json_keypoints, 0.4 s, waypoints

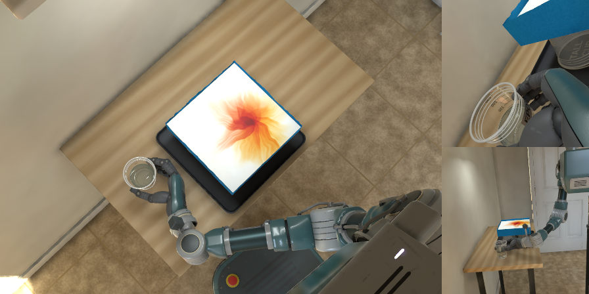R 491 124 61, 86 44 -26, 42 -90 -11, 64, tips 15 5 124, 21 85 125, 4 85 126, -12 84 122, -27 83 109. Base. Camera 225 106 1224, 17 -15 -97, -62 -78 1
{"arm": {"points": [388.1, 71.6, 92.3, 473.6, 162.0, 65.5, 509.3, 85.9, 56.3], "thumb": [15.2, 5.2, 124.4], "index": [20.6, 84.7, 125.5], "middle": [4.2, 84.7, 125.7], "ring": [-12.5, 84.2, 121.8], "little": [-27.4, 82.7, 109.1]}, "base": [0.0, 0.0, 0.000]}

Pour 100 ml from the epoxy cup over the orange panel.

{"arm": {"points": [388.0, 72.3, 93.8, 477.4, 154.6, 66.1, 505.7, 93.7, 59.0], "thumb": [15.0, 15.3, 124.4], "index": [20.6, 81.5, 125.5], "middle": [4.2, 81.7, 124.7], "ring": [-12.5, 81.9, 121.8], "little": [-27.4, 81.3, 109.2]}, "base": [-0.6, -0.6, 0.000]}
